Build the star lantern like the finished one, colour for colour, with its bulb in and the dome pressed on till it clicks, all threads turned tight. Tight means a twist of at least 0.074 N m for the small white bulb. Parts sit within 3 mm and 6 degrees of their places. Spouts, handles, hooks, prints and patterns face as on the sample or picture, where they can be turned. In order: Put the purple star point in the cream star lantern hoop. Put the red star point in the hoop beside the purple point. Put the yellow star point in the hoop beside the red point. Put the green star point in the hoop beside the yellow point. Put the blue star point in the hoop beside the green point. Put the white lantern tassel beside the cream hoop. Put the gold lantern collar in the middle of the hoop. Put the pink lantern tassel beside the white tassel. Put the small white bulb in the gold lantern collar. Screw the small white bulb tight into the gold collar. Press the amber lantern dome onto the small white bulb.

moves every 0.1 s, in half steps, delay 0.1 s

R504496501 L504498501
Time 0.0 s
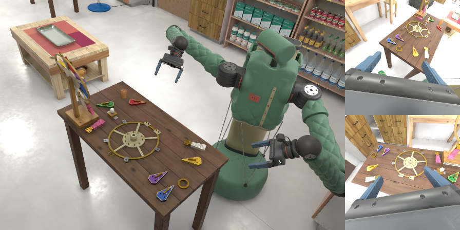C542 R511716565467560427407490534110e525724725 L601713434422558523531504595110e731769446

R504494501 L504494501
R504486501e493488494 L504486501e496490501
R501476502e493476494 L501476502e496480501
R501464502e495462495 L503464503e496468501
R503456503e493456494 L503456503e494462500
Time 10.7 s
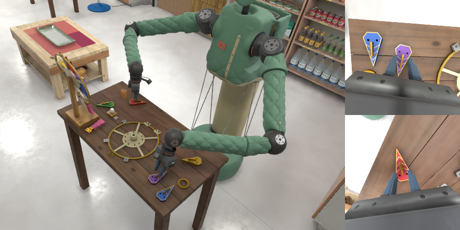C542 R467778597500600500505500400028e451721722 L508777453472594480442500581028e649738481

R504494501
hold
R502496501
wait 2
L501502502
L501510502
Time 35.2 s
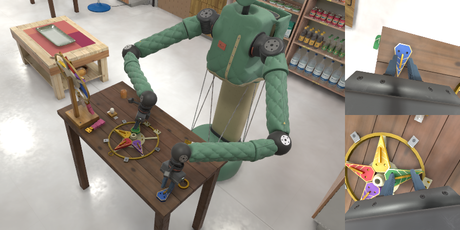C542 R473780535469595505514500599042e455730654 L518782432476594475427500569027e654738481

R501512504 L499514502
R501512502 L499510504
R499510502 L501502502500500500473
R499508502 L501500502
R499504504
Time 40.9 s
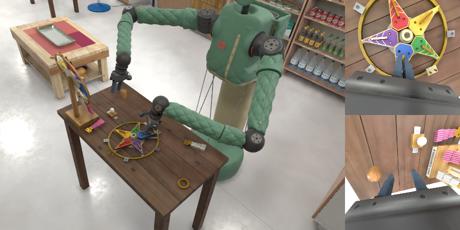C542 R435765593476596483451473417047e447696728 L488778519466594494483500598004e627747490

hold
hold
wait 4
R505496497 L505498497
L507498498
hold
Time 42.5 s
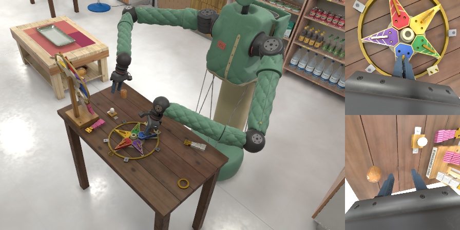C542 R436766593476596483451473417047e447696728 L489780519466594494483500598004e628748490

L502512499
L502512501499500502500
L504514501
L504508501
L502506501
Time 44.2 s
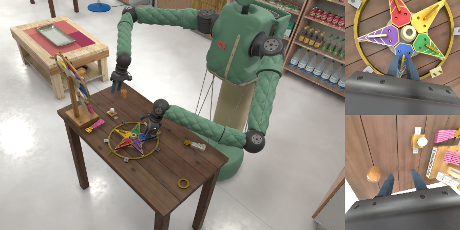C542 R436766593476596483451473417047e447696728 L489781519467594494484501599021e629748490

L556468493493510494500
L578480488490514491528
L592490488488516490500
L599496486488518490500
L603498487490520491500
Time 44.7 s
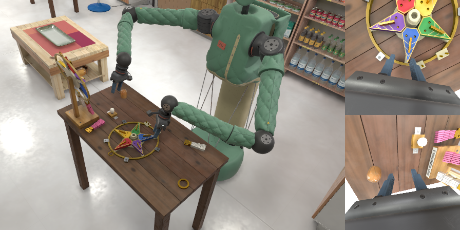C542 R436766593476596483451473417047e447696728 L506777517471595490495509599049e643742484

L605498490494522492500
L603498489496522493500
L605498490500524494500
L602498491505522497500
L600500492512520501500
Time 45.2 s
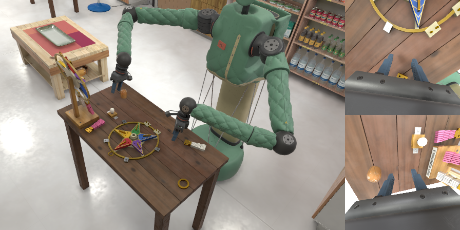C542 R436766593476596483451473417047e447696728 L532777514475596491515513598049e669736480

L598502492516518502500
L585504494516516502500
L567510498516512502500
L544512500512508503500
L523510498506504502500
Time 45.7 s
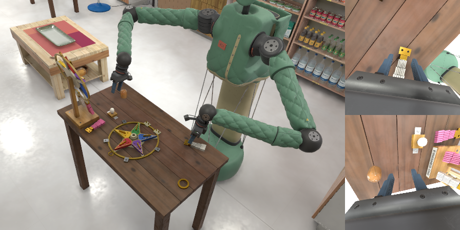C542 R436765593476595483451473417047e447696728 L553779512472596507529501596049e693730481

L510504501
hold
hold
hold
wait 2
L500504500
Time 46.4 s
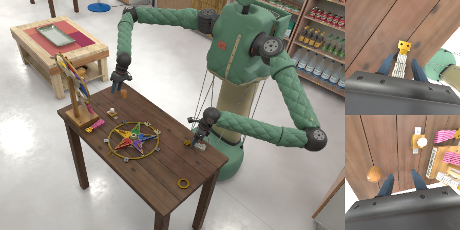C542 R436766593476596483451473417047e447696728 L555780512472596508530500595049e694729481

L500512500
L502520501
L502526501
L502526501
L502522501
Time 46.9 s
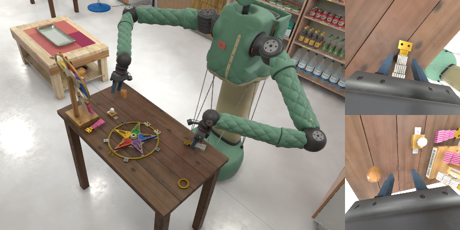C542 R436766593476596483451473417047e447696728 L555785512472596509530500595049e694732482

L502516501
L502510501
hold
L501500502
L501498502500500500475
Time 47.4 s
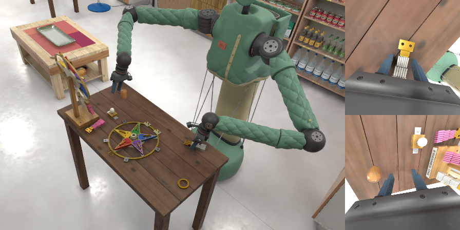C542 R436766593476596483451473417047e447696728 L555788512472596508530500595049e694733483

hold
hold
hold
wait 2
L502494501
L502488501
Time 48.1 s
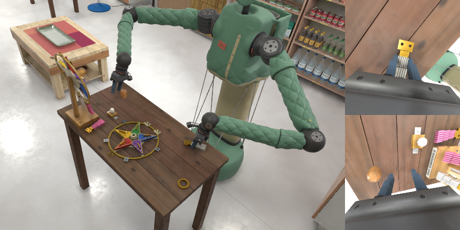C542 R436766593476596483451473417047e447696728 L555788512472596508530500595027e694733483

L496474505500496500500
L487464511500490500500
L469464522500480500500
L453470535500472500500
L437482549500466500500
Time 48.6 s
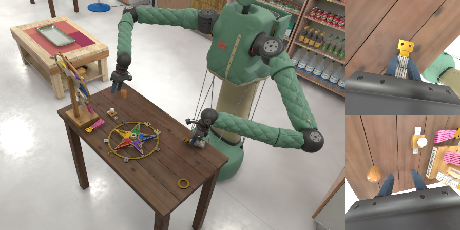C542 R436766593476596483451473417047e447696728 L551782515472596506520500598027e687735482

L429492555500462500500
L421496559500460500500
L424496558499462502500
L426496558499462502500e386544520
L423498560500460500500
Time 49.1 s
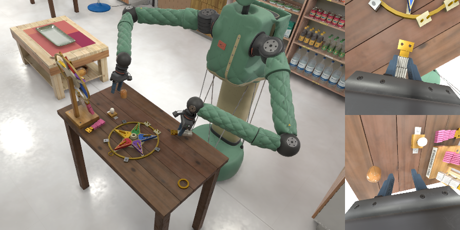C542 R436766593476596483451473417047e447696728 L530780531471596495483500599027e660747485

L424498558500460500500
L424496558499462502500
L426496556499462502500
L426496558500460500500
L429500555500462500500e387508539
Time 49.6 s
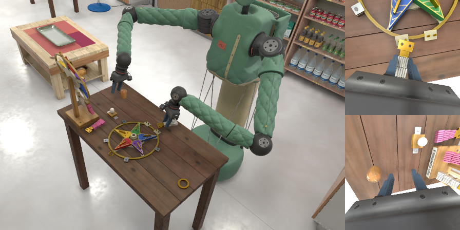C542 R436766593476596483451473417047e447696728 L511780544474596487453500588027e631757496

L434502552498464499500e391470518
L445506543498466499500e407458507
L460508531499474502500e434480515
L480508519501484502500
L493504509502492501500
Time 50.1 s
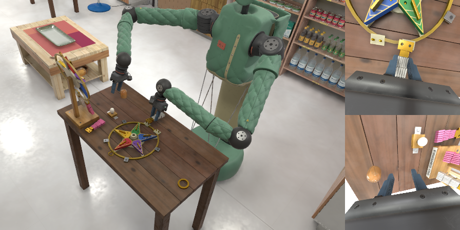C542 R436766593476596483451473417047e447696728 L496783555479596479430500571027e611753500

L499502502
hold
L502498501
hold
hold
hold
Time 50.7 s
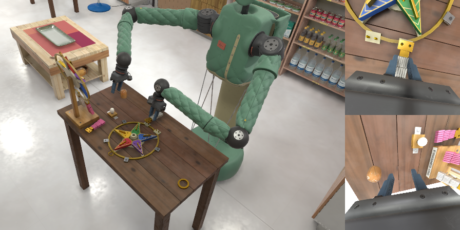C542 R436766593476596483451473417047e447696728 L495783556480596480428500570027e611753500

hold
L504500499
L502504501
L502506501
L502508501
L504512501
L504514501
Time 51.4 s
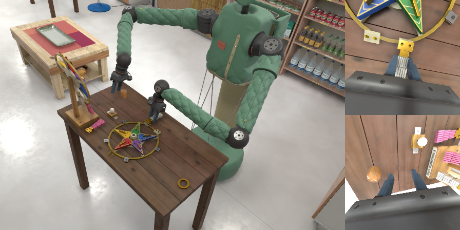C542 R436766593476596483451473417047e447696728 L496786556480596480428500570027e611754501

L502512501
L502508501
L502504501
hold
hold
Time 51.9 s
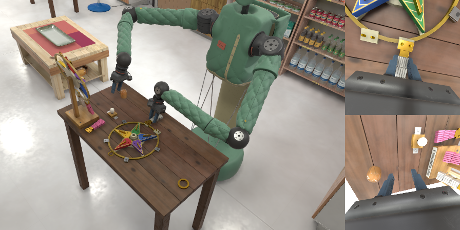C542 R436766593476596483451473417047e447696728 L495788556480596480428500570027e612755501

L504500499500500500517
hold
hold
L502496501
L502494501
L502490501
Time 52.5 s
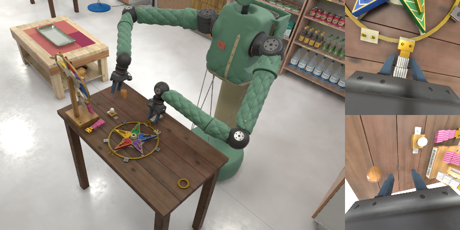C542 R436766593476596483451473417047e447696728 L496789556480596480428500570044e612755501

L503478497
L507464490499500502500
L514454471501500502500
L522454450503500503500
L530462429505500504535
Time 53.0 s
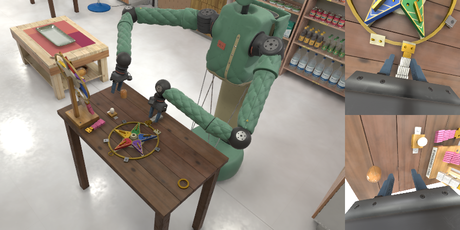C542 R436766593476596483451473417047e447696728 L498780550479596480428498570044e615751497

L539478413505498504500
L542490402505498504500
L542496400505500504500
L543498398503498505500
L543498398503498505500
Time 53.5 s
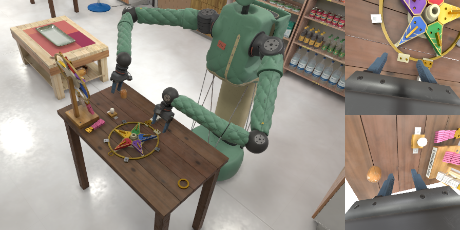C542 R436766593476596483451473417047e447696728 L508778526476596484428493569079e636747487

L542498402503496503500
L543498398
L545498396498496499500
L545496396496494499500
L545496398494494498500
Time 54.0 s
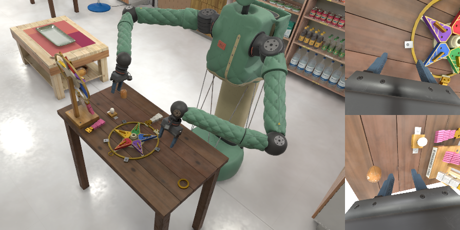C542 R436766593476596483451473417047e447696728 L518778500475596484426492566079e654741482

L545498398494496498500
L545498398494496498500e543472487
L543498396494496498500
L543496398494496498500
L545498398496496499500
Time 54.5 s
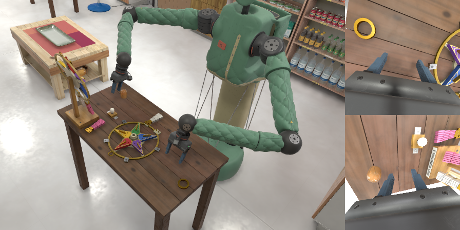C542 R436766593476596483451473417047e447696728 L529778473478595478423497564079e668734479

L544498400496496499500
L543500404494496498500
L536504415494496498500
L529508433496496499500
L520510458498496501500
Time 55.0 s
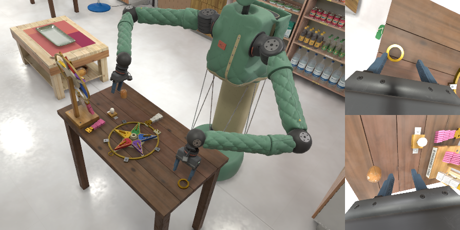C542 R436766593476596483451473417047e447696728 L539780448480595474421500561079e676730478

L512508478
L504504493
hold
hold
hold
hold
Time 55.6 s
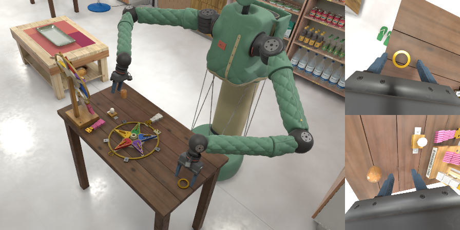C542 R436766593476596483451473417047e447696728 L540781447480594474420500560079e677730478

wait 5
L501502502
L501510502
L502518501
L502524499
L502524501
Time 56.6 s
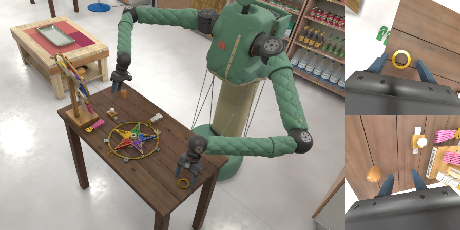C542 R436766593476596483451473417047e447696728 L540785447480594474420500560079e677732479

L502520501
L502514501
L502508501
hold
hold
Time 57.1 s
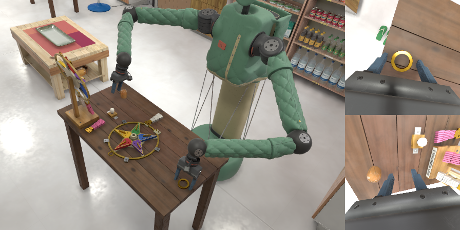C542 R436766593476596483451473417047e447696728 L540788447480594474420500560079e677733480

L501498502500500500475
hold
hold
hold
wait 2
L502492501500500500496
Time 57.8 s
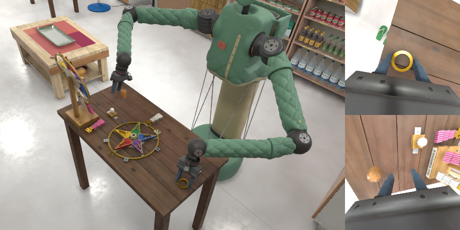C542 R436766593476596483451473417047e447696728 L540789447480594474420500560057e677733480

L502484501
L496468507500502500500
L487452515500504500500
L471442531500508500500
L453440549500510500500e448490492
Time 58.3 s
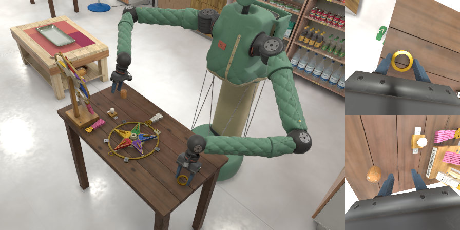C542 R436766593476596483451473417047e447696728 L537780450479594474422500563057e674731478

L436454567500514500500
L425466577500514500500
L424484581500516500500
L422490580500516500500
L424496581500516500500
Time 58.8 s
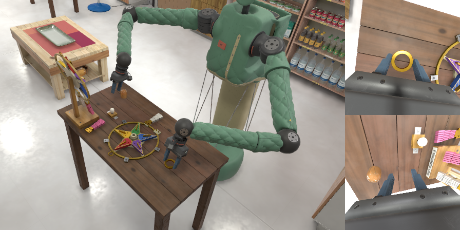C542 R436766593476596483451473417047e447696728 L516773470476594477432500573057e658732478

L421498582499516502500
L422496580499514502500
L422496580499514502500
L421496582500516500500
L424498581500516500500
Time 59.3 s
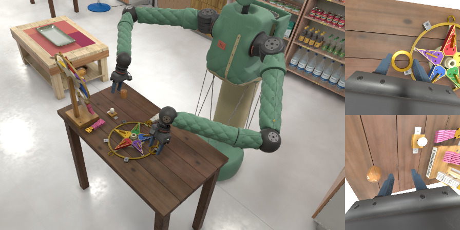C542 R436766593476596483451473417047e447696728 L497773489473594480441500581057e637736482

L424496581500516500500
L426496579499514502500
L426498579499516502500
L430502574502516501500
L444506559502512501500
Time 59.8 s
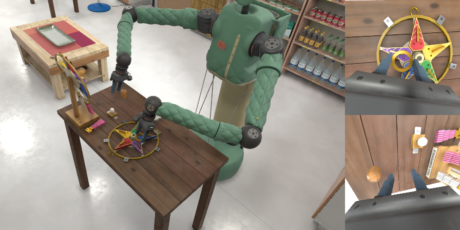C542 R436766593476596483451473417047e447696728 L477774509471594484453500588057e616738489

L460510545500510500500
L478508525499506502500
L490504512
hold
L502500501
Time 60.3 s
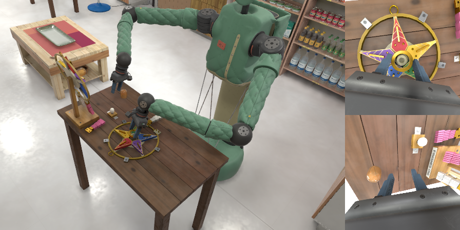C542 R436766593476596483451473417047e447695728 L471776516469594486457500590057e610739492

hold
hold
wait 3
L504496499
hold
L504496499
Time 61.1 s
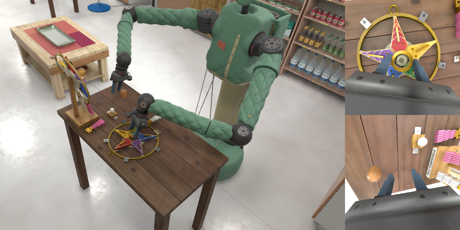C542 R436766593476596483451473417047e447695728 L471776516469594486457500590057e610739492

hold
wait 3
L502500501501502498500
L502502501
L502504501500500500500
L504508501
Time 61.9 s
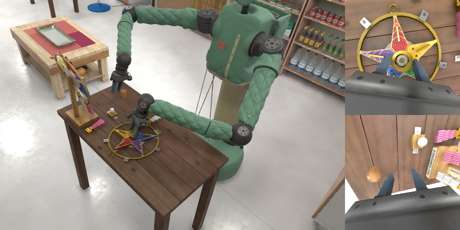C542 R436766593476596483451473417047e447695728 L471777516470594486458500591057e610739492

L504512499
L504514499
L502512501
L502512501
L502510501
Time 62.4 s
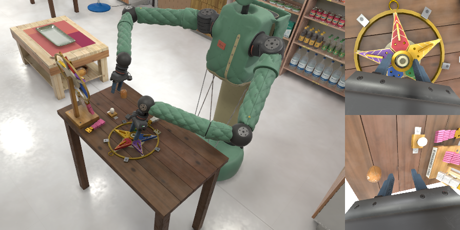C542 R436766593476596483451473417047e447695728 L471781516470594486458500591057e610741493

L502508501
L502504501
hold
hold
hold
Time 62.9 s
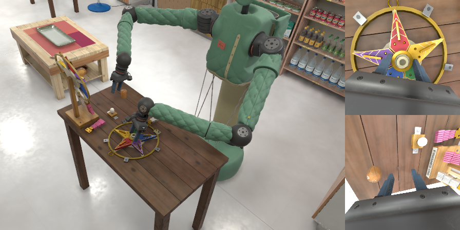C542 R436766593476596483451473417047e447695728 L471783516470594486458500591057e610742493

L502498499500500500511
hold
hold
L504496501
L504494501
L502490501
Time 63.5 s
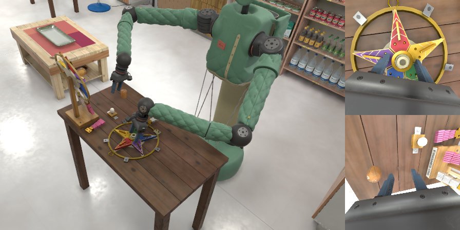C542 R436766593476596483451473417047e447695728 L471783516470594486458500591068e610742493

L498480501499498502500
L490468506499496502500
L475462514503490505500
L454464523504482507500
L433476531508478508477
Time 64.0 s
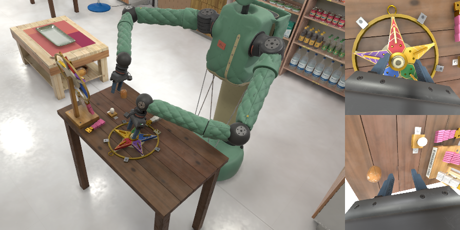C542 R436766593476596483451473417047e447695728 L466777518468594485451497587068e605740495

L416486539510474509500
L411494544512472510500
L409496545510472509500
L407496545509474513500
L405494544504474516500
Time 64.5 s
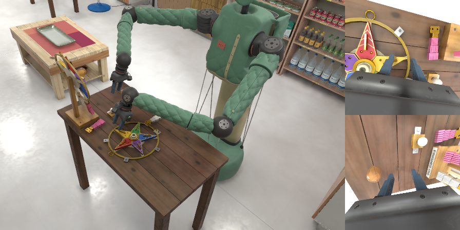C542 R436766593476596483451473417047e447695728 L442775529464592486433485572045e584741509

L408496541500474516500
L408496541493476519500
L420500534491480518500
L439504525489484518500e442486550
L461506514492488514500e460480531
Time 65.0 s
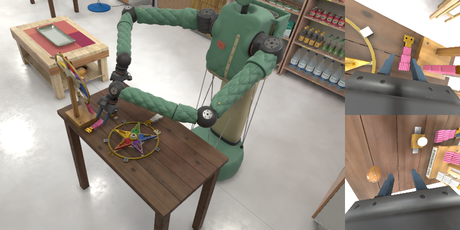C542 R436766593476596483451473417047e447696728 L420776538455586474422477559045e568739524

L479504507493494509500e473478515
L495500503e483484510
L499498502
hold
hold
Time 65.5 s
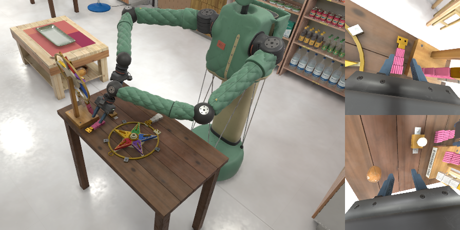C542 R436766593476596483451473417047e447696728 L417777539453583471422476558045e566736524

hold
hold
L504504499
L504510499
L504520501
L502524501
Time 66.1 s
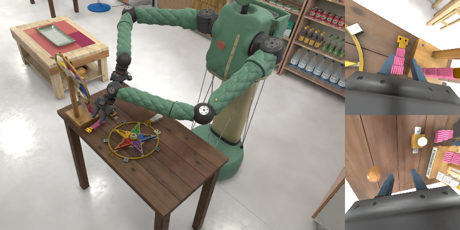C542 R436766593476596483451473417047e447696728 L417780539453583471422476558045e566737524

L502526501
L502520501
L504514501
L504510501
hold
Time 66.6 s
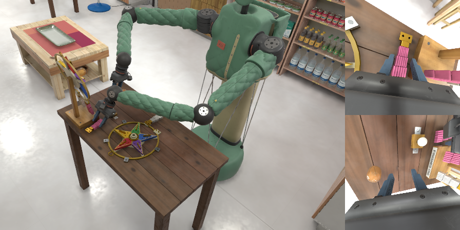C542 R436766593476596483451473417047e447696728 L417786539453583471422476558045e566740526

hold
L502496499502500501485
hold
hold
hold
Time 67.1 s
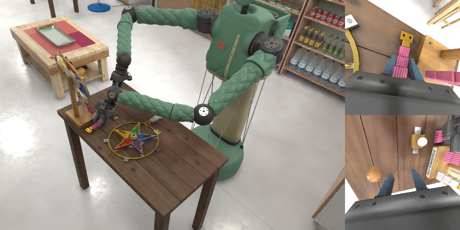C542 R436766593476596483451473417047e447696728 L417786539453583471422476557034e566740526

hold
L504496501500500500495
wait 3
R504494501 L502492501
R504490501502500499500 L504484501
R504486501503500497500 L512468501
R504482499504500495500 L525454501
R504484499504500493500 L547446503500502500500
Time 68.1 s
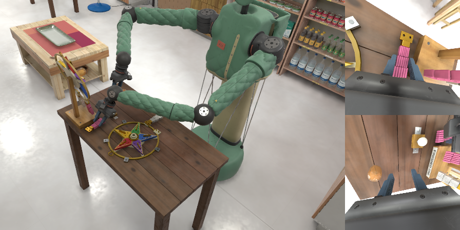C542 R436764593477596484451475417047e447695727 L418783539453583471422476557034e568739523

R506488502504500493500 L572448503500504500500
R506494502506500493500 L596462504500504500500
R504496501506500493500 L609478505500504500500
R504498501507500491500 L616492507500504500500
R504498501505500491500 L618498508500506500500
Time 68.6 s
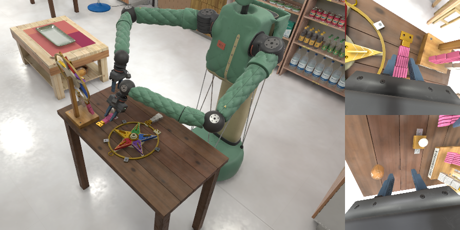C542 R436763593484598489450482416047e446694725 L439773541452583472424475560034e585742509

R505498497505500491500 L618498508
R502498492506500493500 L618498508501504498500
R501498475506500493500 L618498508501504498500
R500498456506500493500 L619500506501504498500
R497500435507500491500 L619500506500504500500e587510464
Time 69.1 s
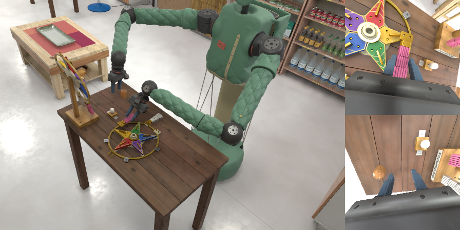C542 R436763589492599494448491415047e444695718 L472773543451583474426476563034e609747497

R495506422507500491500 L616500507500506500500e586506466
R494516417504500493500 L620502508e589506471
R497526422504500493500 L618504508501504498500
R496530439504500495500 L614510509501504498500
R498530454503500497500 L607520509501506498500
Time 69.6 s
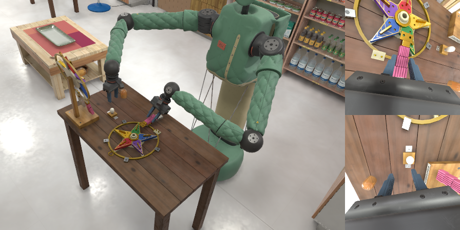C542 R435769569499600499448499415047e442699696 L501775545450583476429476566034e633749489

R501522473502500499500 L590526506
R502514486 L569528505500504500500
R501504498500500500500 L538520504
L518514501
L506504502
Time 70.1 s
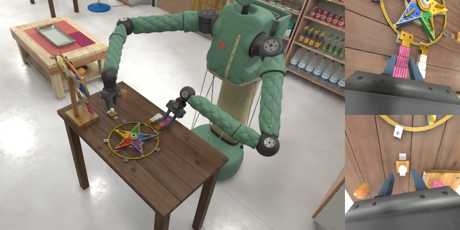C542 R434773566500600500448500415047e442701691 L516780546449583478431476568034e647751488

L504502499
hold
hold
hold
hold
